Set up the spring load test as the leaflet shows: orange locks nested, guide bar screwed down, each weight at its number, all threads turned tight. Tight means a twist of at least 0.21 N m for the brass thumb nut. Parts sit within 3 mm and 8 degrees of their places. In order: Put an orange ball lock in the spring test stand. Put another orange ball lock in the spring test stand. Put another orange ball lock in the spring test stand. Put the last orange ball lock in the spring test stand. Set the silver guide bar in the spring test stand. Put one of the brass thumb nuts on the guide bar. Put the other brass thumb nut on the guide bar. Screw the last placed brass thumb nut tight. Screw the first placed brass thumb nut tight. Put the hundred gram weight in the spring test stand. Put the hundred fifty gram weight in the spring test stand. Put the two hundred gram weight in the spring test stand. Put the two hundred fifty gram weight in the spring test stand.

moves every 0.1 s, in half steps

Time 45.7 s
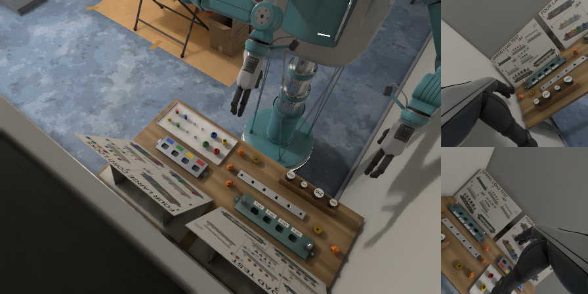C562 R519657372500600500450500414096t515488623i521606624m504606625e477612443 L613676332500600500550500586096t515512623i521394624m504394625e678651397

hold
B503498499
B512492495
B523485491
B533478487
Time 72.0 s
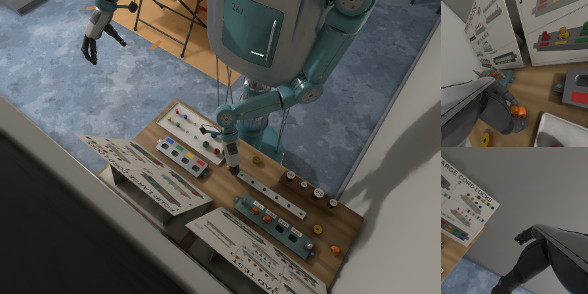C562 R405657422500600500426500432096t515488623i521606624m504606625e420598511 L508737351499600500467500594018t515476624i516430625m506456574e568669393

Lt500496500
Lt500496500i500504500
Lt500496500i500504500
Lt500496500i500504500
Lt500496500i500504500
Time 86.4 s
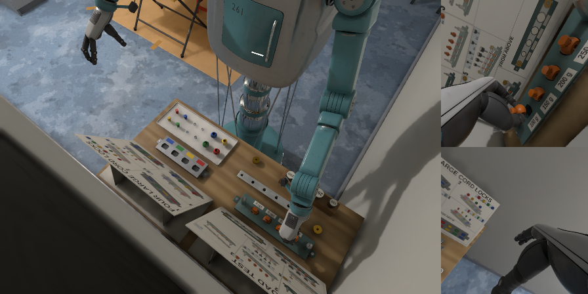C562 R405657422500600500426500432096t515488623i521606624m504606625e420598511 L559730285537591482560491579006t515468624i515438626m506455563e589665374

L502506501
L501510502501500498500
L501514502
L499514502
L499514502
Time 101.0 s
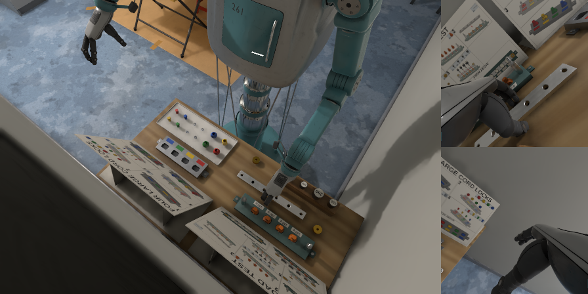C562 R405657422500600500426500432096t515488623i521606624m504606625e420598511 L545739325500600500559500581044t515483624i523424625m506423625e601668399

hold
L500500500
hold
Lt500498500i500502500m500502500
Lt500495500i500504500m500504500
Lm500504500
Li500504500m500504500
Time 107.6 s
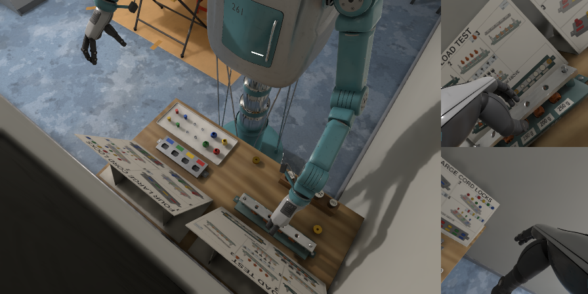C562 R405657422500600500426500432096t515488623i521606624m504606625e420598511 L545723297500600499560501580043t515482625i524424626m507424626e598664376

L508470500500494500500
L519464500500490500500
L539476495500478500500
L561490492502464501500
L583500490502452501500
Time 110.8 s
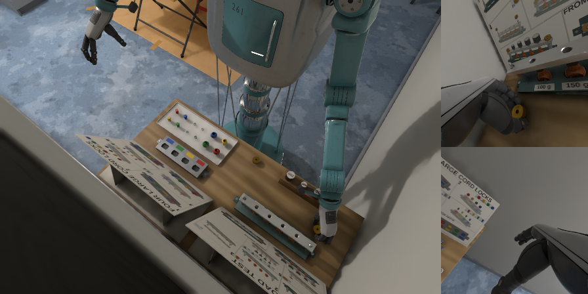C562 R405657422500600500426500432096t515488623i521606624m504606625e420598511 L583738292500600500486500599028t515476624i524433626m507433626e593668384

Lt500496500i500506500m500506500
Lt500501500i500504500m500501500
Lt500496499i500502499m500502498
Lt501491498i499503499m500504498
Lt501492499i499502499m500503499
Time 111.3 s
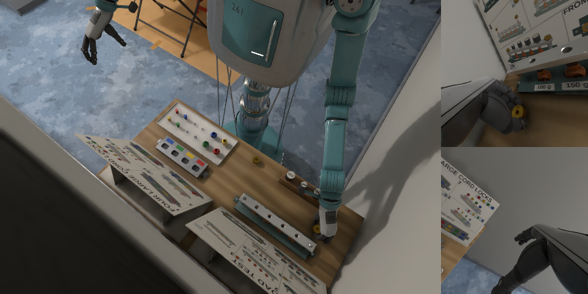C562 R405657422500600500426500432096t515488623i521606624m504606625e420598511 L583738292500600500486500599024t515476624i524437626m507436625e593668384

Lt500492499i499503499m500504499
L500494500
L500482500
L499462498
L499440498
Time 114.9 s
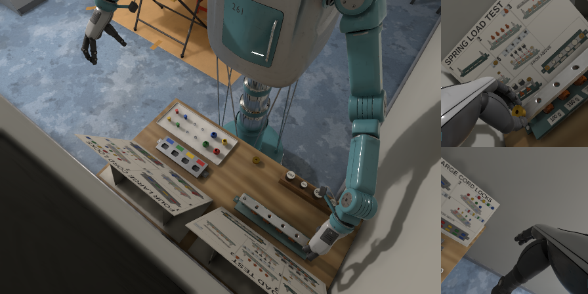C562 R405657422500600500426500432096t515488623i521606624m504606625e420598511 L570719277500600500568500574023t516475625i524438625m506437625e604654360

L501498498499558502500
L501498498499522502500
hold
Lt498490497i499504499m500503499
Lt498492498i499503499m500502499
L499502498t499498500i500501500m500501500
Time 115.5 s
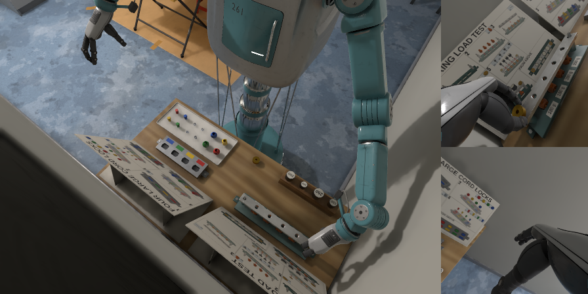C562 R405657422500600500426500432096t515488623i521606624m504606625e420598511 L570719277500600500584500554023t517475624i524437625m506436625e603650355

Lt500501500i500499500m500499500
Lt500501500
L500500500t500501500i500498500m500498500
Lt500502500i500497500m500497500
L500498500t500505500i500492500m500493500
Lt499507500i500491500m500491500
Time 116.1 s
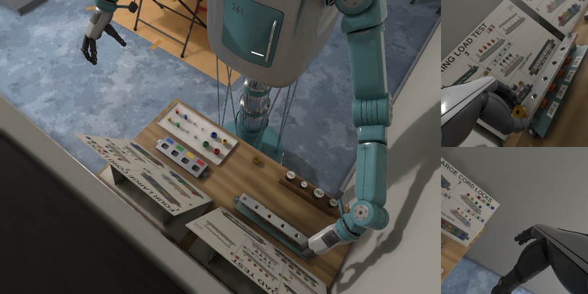C562 R405657422500600500426500432096t515488623i521606624m504606625e420598511 L570719277499600500584501554031t517479625i524433626m506433625e603650355

Lt498503500
Lt498499500
hold
L502498501t499500500i499498500m500498500
L500488500
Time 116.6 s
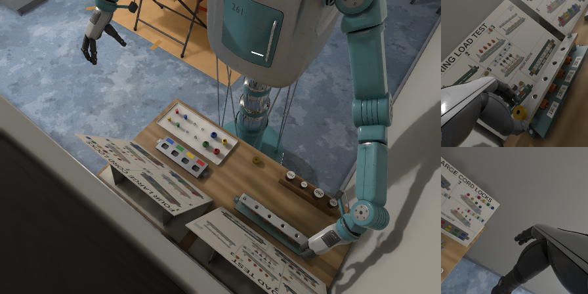C562 R405657422500600500426500432096t515488623i521606624m504606625e420598511 L570719277500600500584501554041t515481625i524426626m506425625e603650355

L499476502i500498500
L496470511
L490472526500498500500
L478488550500494500500
L468506572500490500500
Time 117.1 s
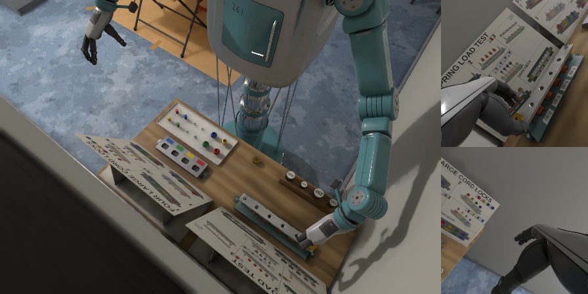C562 R405657422500600500426500432096t515488623i521606624m504606625e420598511 L566713285500600499582500557043t515482625i524424626m506424625e610652361

L460518590502488501500
L457520600502488501500e514536584
L454520601499488502500e505536587
L454520601500488500500e496534589
L454520601500488500500e488530588
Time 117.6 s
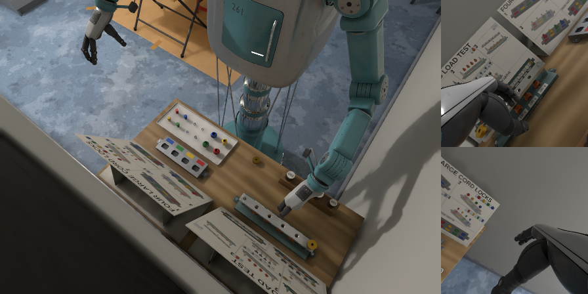C562 R405657422500600500426500432096t515488623i521606624m504606625e420598511 L555718311500600499575500566043t515482625i524424626m506424625e613661383

L454520601502488501500e480526592
L456522602502488501500e471522594
L456522602500488500500e469516595
L454522601500488500500e483506583
L454520601500488500500e497498566
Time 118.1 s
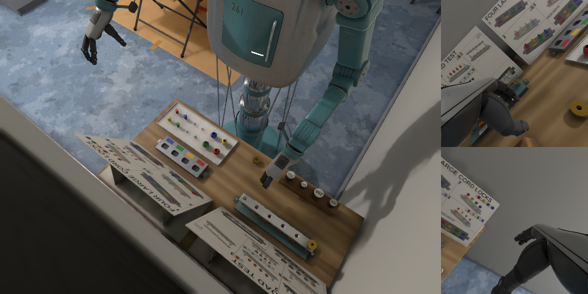C562 R405657422500600500426500432096t515488623i521606624m504606625e420598511 L543724338500600500567501574043t515482625i524424626m506424625e607666407

L456520602501490498500e499494556
L457520598500490500500e497492551
L462522583500490500500e497494537
L472526563500492500500e498496520
L485530535e499498504
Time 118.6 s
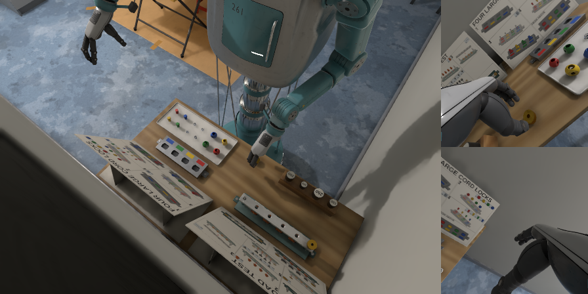C562 R405657422500600500426500432096t515488623i521606624m504606625e420598511 L533730359500600499561500580043t515482625i524424626m506424625e606664419

L494528513e500500492
L499518502
L500506500502500501500
hold
hold
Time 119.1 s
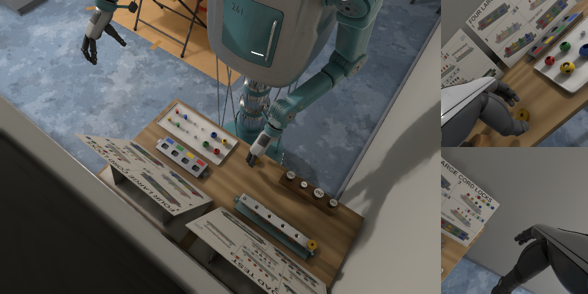C562 R405657422500600500426500432096t515488623i521606624m504606625e420598511 L533733360500600500560500580043t515482625i524424626m506424625e606665418

L501510496
L504520495e505502485
L503526497e506504481
L501524498e503502484
L498514499e500502492
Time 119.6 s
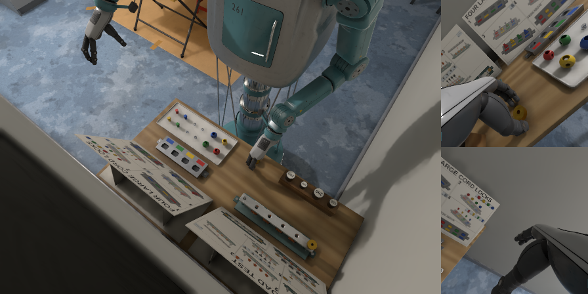C562 R405657422500600500426500432096t515488623i521606624m504606625e420598511 L533738359500600500560500580043t515482625i524424626m506424625e607665414

L500506500e501500496
hold
hold
Lt500495500i500503500m500503500
Lt500493500i500506500m500505500
Lm500505500
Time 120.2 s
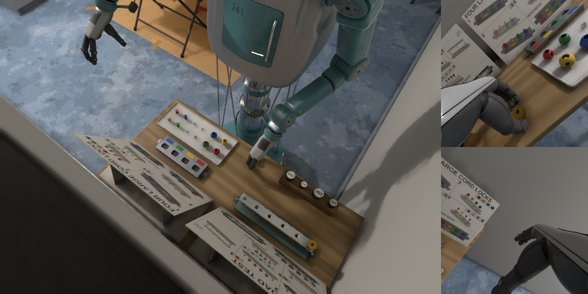C562 R405657422500600500426500432096t515488623i521606624m504606625e420598511 L533738359500600500560500580037t515479625i524427626m506427625e607665414

Lt500494500i500506500m500505500
Lt500494500i500506500m500505500
Lt500494500i500506500m500505500
Lt500494500i500506500m500505500
Lt500500499i500501500m500502500
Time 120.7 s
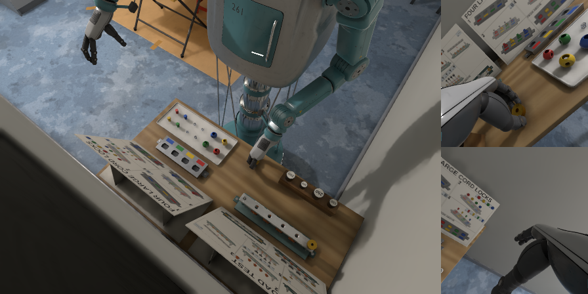C562 R405657422500600500426500432096t515488623i521606624m504606625e420598511 L533738359500600500560500580024t515473625i524434626m506433626e607665414

Lt501494498i499503499m500501499
Lt501490497i499504498m500503498
L500498500t501488497i499505498m500504498
L500488500
L499478498i499506499e513496491
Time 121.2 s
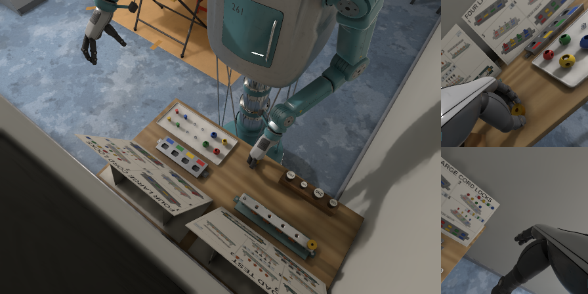C562 R405657422500600500426500432096t515488623i521606624m504606625e420598511 L533737359500600500560500580023t515472624i524434625m506434625e607665414

L497466489500498500500t501490498e513498485
L491456474500496500500e504502480
L484454451500492500500
L476458428500488500500
L471460416500486500500
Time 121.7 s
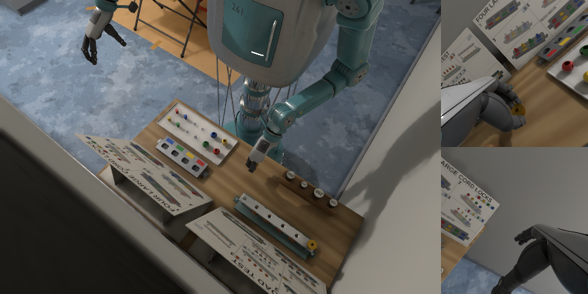C562 R405657422500600500426500432096t515488623i521606624m504606625e420598511 L530727349500600500556500583023t515471625i524434626m506434625e605667407

L469458411500484500500e453514442
L469456409500484500500e454510432
L471458410500484500500e452506431
L474460415500486500500
L473464423500486500500
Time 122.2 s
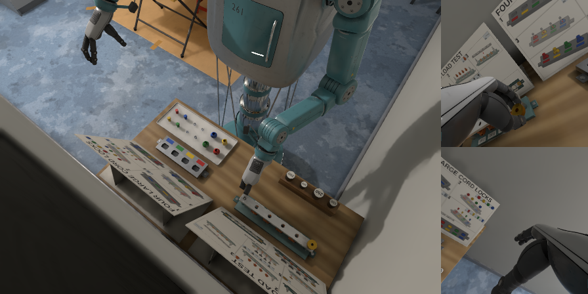C562 R405657422500600500426500432096t515488623i521606624m504606625e420598511 L522716326500600500544500590022t515471625i524434626m506434625e593669390

L479478439498488499500
L486492458498492499500
L492508477
L497516491
L501514498
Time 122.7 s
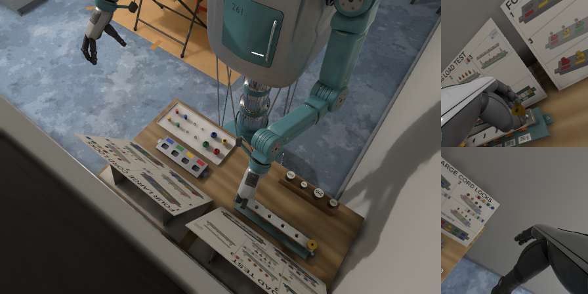C562 R405657422500600500426500432096t515488623i521606624m504606625e420598511 L519715316500600500538500593022t515471625i524434626m506434625e585668384

hold
hold
hold
L501502502
L503506505
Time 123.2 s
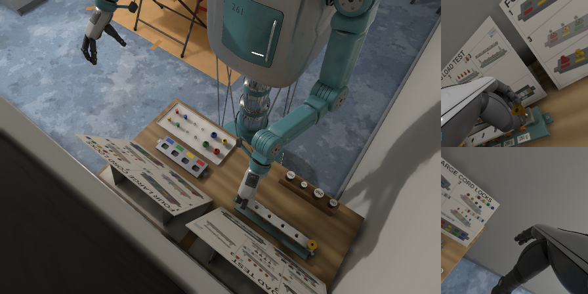C562 R405657422500600500426500432096t515488623i521606624m504606625e420598511 L519716316500600500538500592022t515471625i524434626m506434625e586669384

hold
hold
hold
L498504499499500502500
L498508501
L499512502e506498495
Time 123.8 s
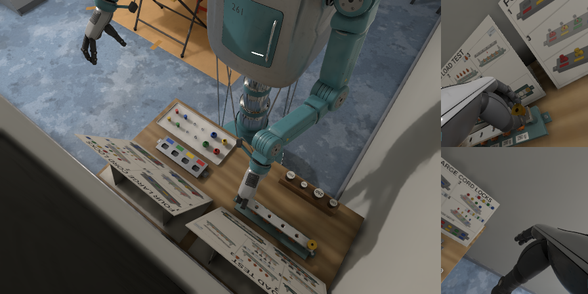C562 R405657422500600500426500432096t515488623i521606624m504606625e420598511 L519718316499600499538501592022t515471625i524434626m506434625e586669385

L500512500e509498490
L501508498e507498492
hold
L500502500
hold
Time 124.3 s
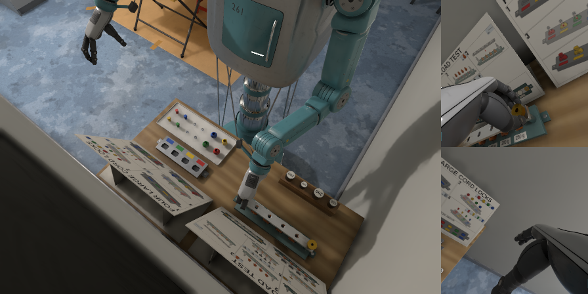C562 R405657422500600500426500432096t515488623i521606624m504606625e420598511 L519719316499600499538501592022t515472625i524434626m506434625e587668384

L500502500500506500500
L500502500500538500500
L500502500500574500500
L498502499502592501500
L498502499502596501500
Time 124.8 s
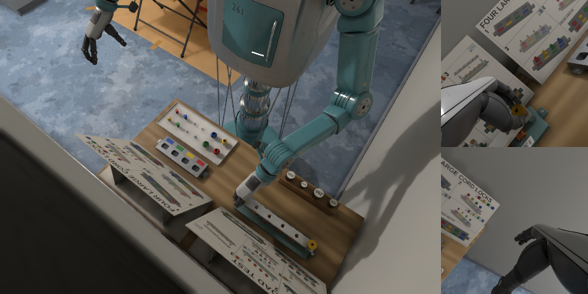C562 R405657422500600500426500432096t515488623i521606624m504606625e420598511 L519719316500600500580500560022t514472625i524435626m506434625e598663372

L501502498502596501500
L501502498502588501500
L501500498501556502500
L501500498
hold
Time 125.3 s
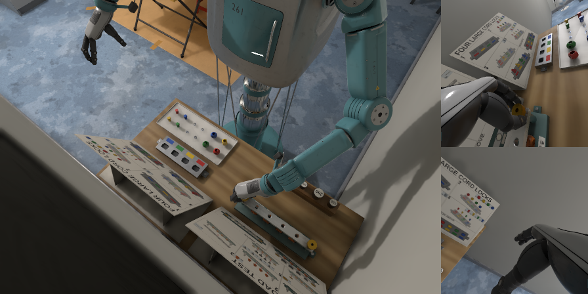C562 R405657422500600500426500432096t515488623i521606624m504606625e420598511 L519719316499600500599501514023t515472625i524435626m506434625e601652355

L498500499500502500500
hold
L500502500500500500500
Lt501492498i499504499m500502500
Lt500497500i500501500m500501500
Lt500501500i500499500m500499500
Lt500501500i500499500
Lt500502500i500498500m500498500
Lt500502500i500498500m500497500
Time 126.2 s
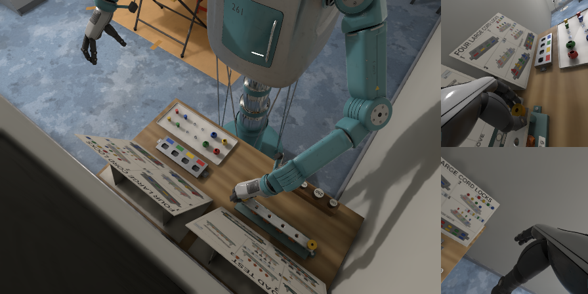C562 R405657422500600500426500432096t515488623i521606624m504606625e420598511 L519720316499600500599501513027t515474625i524432626m506432625e600652355

L500498500t500506500i500494500m500494500
Lt500507499i500493499m500493500
Lm500496500
Lt500502500
hold
hold
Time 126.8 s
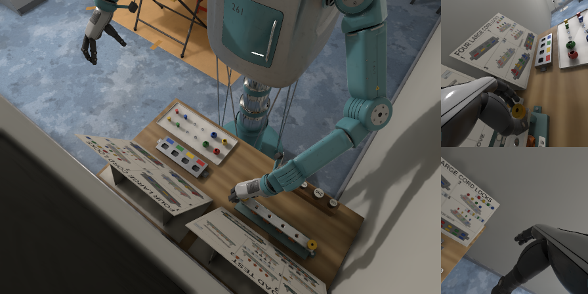C562 R405657422500600500426500432096t515488623i521606624m504606625e420598511 L519719316499600500599501513040t515481625i524425625m506426625e601652355

L500492500
L500482500
L500476500i500501500
L500478500
L500486500
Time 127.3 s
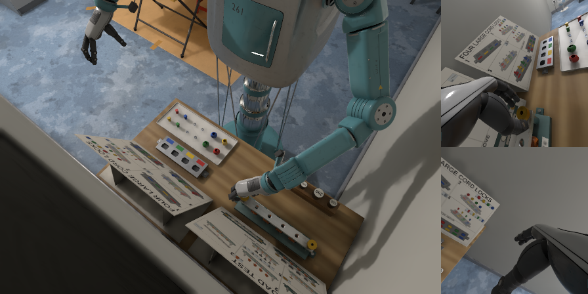C562 R405657422500600500426500432096t515488623i521606624m504606625e420598511 L519715316499600500599501514040t515481625i524426625m506426625e602651354

hold
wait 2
Lt504498500i500496501m500499500
Lt529484497i501479500m501487503
Lt549463485i502457492m500465502
Lt547444468i502441475m499442491
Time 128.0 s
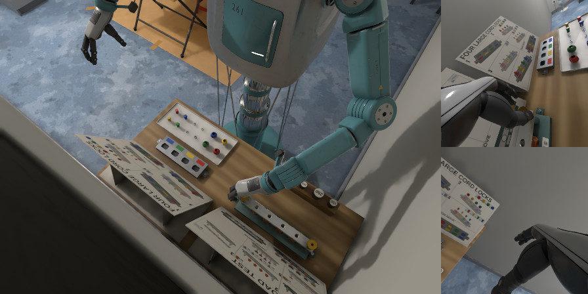C562 R405657422500600500426500432096t515488623i521606624m504606625e420598511 L519714316499600500599501513044t543467623i525405625m507411628e602650354

Lt520436456m498441479
Lt492446461i500478484m498458477
Lt484469477i500491492m499479484
Lt492490493i499499500m499494494
Lt497506506i493521517m499521514
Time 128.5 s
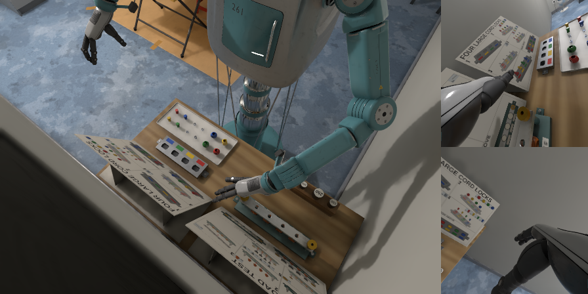C562 R405657422500600500426500432096t515488623i521606624m504606625e420598511 L519714316499600500599501513028t558397574i526359600m504349605e602650354

Lt495521513i490555528m499570519
Lt484534512i493579522m501599486
Lt472544503i497569507m503580458
Lt470539494m502538456
Lt479526494i501516497
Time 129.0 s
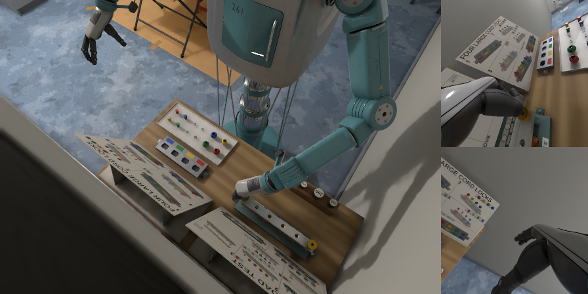C562 R405657422500600500426500432096t515488623i521606624m504606625e420598511 L519714316499600500599501513000t533442585i517446626m506455584e602650354

Li501506498m500502493
Li500503499m500500495
L501498498499492502500t498502499i500503499
L504498495500480506500t499501499i499500500
L508496494500464513500t499500499i500499500
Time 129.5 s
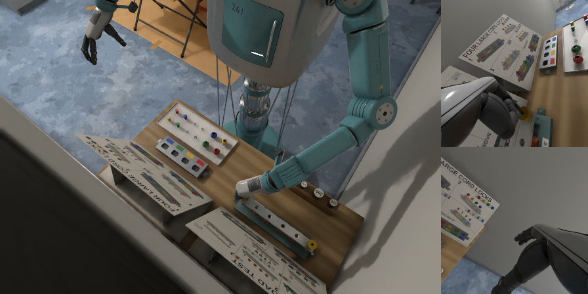C562 R405657422500600500426500432096t515488623i521606624m504606625e420598511 L520714316497600500598503520000t522456581i517453624m506456575e604651355

L513494491500448519500t499500499i500499500e530526553
L514494490497438522500
L513496491493434523500
L511494491489432522500i500498501
L514494490487432521500i500498501
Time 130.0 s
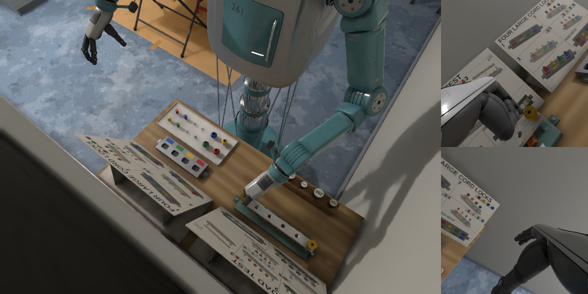C562 R405657422500600500426500432096t515488623i521606624m504606625e420598511 L522712313480597490571521567000t521456580i518454624m506456575e606662376

L515506492486440517500
L512524495488454511500
L505534497492472506500e448518559
L500534500e477506520
L500524500e493502502
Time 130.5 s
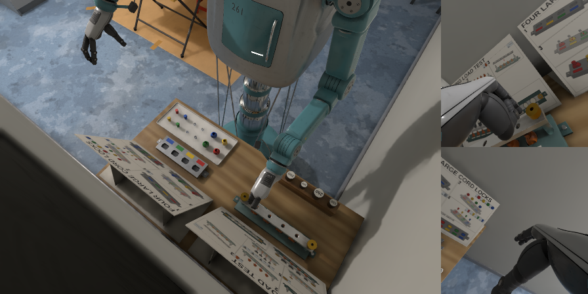C562 R405657422500600500426500432096t515488623i521606624m504606625e420598511 L524718311476594475542533585000t521456580i518452624m506456575e594669396

Le498500499
hold
hold
hold
L496500505
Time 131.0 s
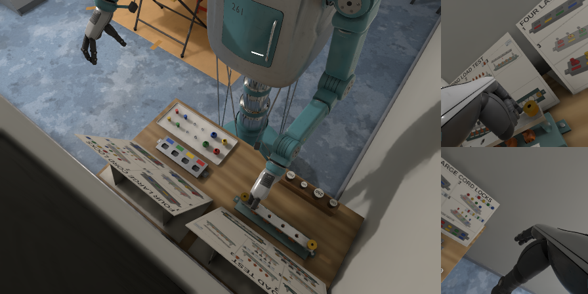C562 R405657422500600500426500432096t515488623i521606624m504606625e420598511 L524719311476594475542533585000t521456580i518452624m506456575e594669396

L489500509e498502501
L472502508e490502493
L460500507e481502488
L456500520500500500500e482502497
L466500536i500502499e491502510
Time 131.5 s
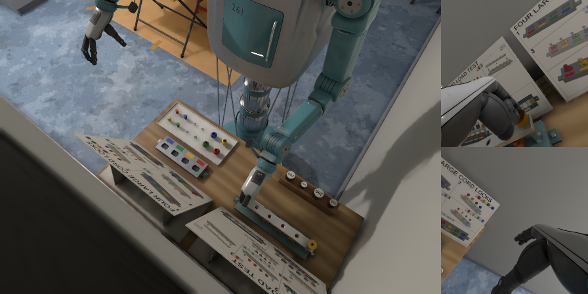C562 R405657421500600500426500432096t515488623i521606624m504606625e420598511 L517719313477594475542533585000t521456580i517449626m506456575e591670395

L489500543i500504499e512500516
L513502540i500504499e531496516
L532502525e545492503
L544502505
L548502481
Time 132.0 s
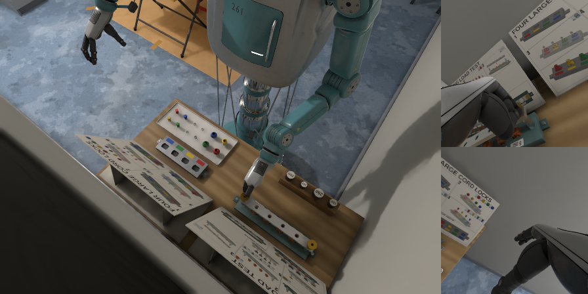C562 R405657422500600500426500432096t515488623i521606624m504606625e420598511 L522719321477594475542533585000t521456580i518455623m506456575e598669398

L536502465i499499500
L511500457
L488500459i499495502
L466498475i498494502
L454498492
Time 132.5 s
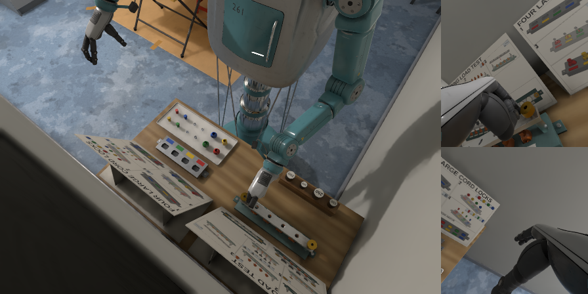C562 R405657421500600500426500432096t515488623i521606624m504606625e420598511 L522719312477594474542533585000t521456580i517452625m506456575e599668391

L451498516i499497501
L464500535
L488500545
L513502540i500503499
L531502522
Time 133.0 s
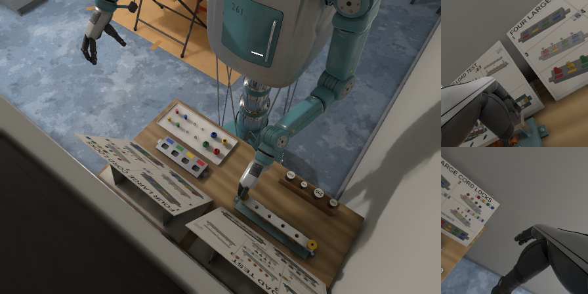C562 R405657422500600500426500432096t515488623i521606624m504606625e420598511 L516719321476594475542533584000t521456580i517449626m506456575e594669397

L544502505
L550502482i500503499
L540502464i499500500
L512500455i499499500
L488500459i499496501
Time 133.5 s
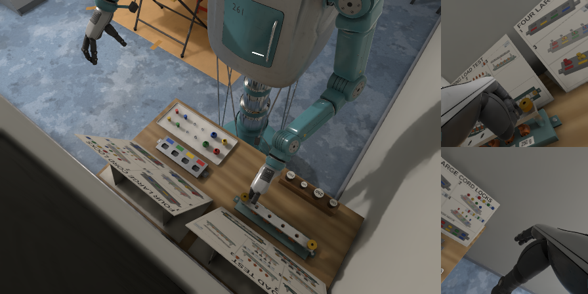C562 R405657422500600500426500432096t515488623i521606624m504606625e420598511 L524719314477594475542533585000t521456580i518458622m506456575e601668394

L467500477e475502472
L454498494i498492503
L451498516i499494502
L464500535i499496501
L489500543
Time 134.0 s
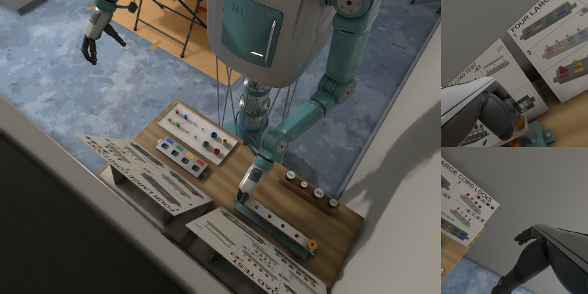C562 R405657422500600500426500432096t515488623i521606624m504606625e420598511 L515719317477594475542533585000t521456580i516447626m506456575e594669392

L514502538i499500500
L531502522i500503499
L544502505
L552502480i501507498
L552504460i500505499
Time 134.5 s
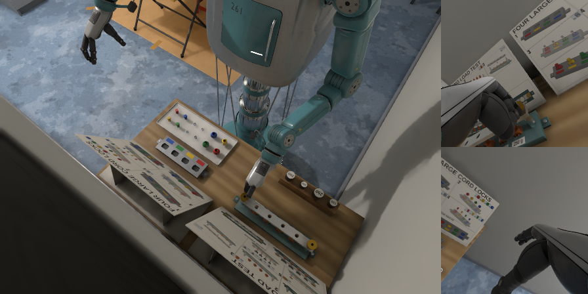C562 R405657422500600500426500432096t515488623i521606624m504606625e420598511 L523719320477594475542533584000t521456580i518456622m506456575e600668397

L519504451i500501500
L489500455i500501500
L466500475i500501500
L456498495i499497501
L452498519i499496501
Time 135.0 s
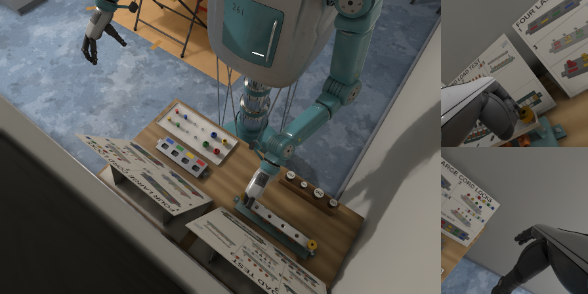C562 R405657421500600500426500432096t515488623i521606624m504606625e420598511 L520720312477594474542533585000t521456580i517452625m506456575e596668390

L461500538i500499500
L485502548i500499500
L512502543
L535502523i499498500
L543502505
